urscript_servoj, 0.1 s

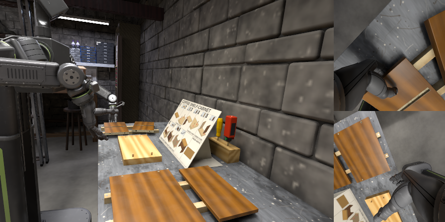R joints 114 113 -122 130 -96 61 -14, 379 -381 230, 77 48 -42, -36 -22 -91, 81, tips 13 -10 103, 18 89 104, 3 90 105, -11 90 102, -24 88 86. L joints -3 73 -29 95 100 -54 94, 365 347 40, 12 -90 -42, 5 -42 91, 24, tips 13 -21 105, 18 -60 106, 4 -56 106, -10 -57 102, -23 -72 91. Torso joints 780. Base. Camera 424 -1026 406, 23 96 -19, 97 -22 5
servoj([1.9894, 1.9781, -2.1241, 2.2651, -1.6837, 1.0697, -0.2508]) # right
rq_move(0) # right
set_thumb([0.013, -0.010, 0.103]) # right
set_index([0.018, 0.089, 0.104]) # right
set_middle([0.003, 0.090, 0.105]) # right
set_ring([-0.011, 0.090, 0.102]) # right
set_little([-0.024, 0.088, 0.086]) # right
servoj([-0.0605, 1.2755, -0.5097, 1.6550, 1.7473, -0.9386, 1.6414]) # left
rq_move(179) # left
set_thumb([0.013, -0.021, 0.105]) # left
set_index([0.018, -0.060, 0.106]) # left
set_middle([0.004, -0.056, 0.106]) # left
set_ring([-0.010, -0.057, 0.102]) # left
set_little([-0.023, -0.072, 0.091]) # left
set_torso([0.780])
set_base([0.000, 0.000, 0.0000])

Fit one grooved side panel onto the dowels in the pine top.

rq_move(195) # left
set_thumb([0.013, -0.025, 0.104]) # left
set_index([0.018, -0.055, 0.105]) # left
set_middle([0.004, -0.056, 0.105]) # left
set_ring([-0.010, -0.055, 0.102]) # left
set_little([-0.023, -0.070, 0.091]) # left
